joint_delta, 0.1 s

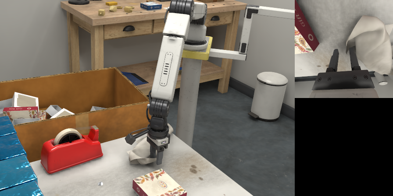R joints 4 71 72 0 37 42, 644 -36 786, 0 0 -100, -71 -70 1, 28. Camera 1634 125 1497, -88 -18 -44, -22 97 5

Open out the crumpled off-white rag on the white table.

R500512492500495500500
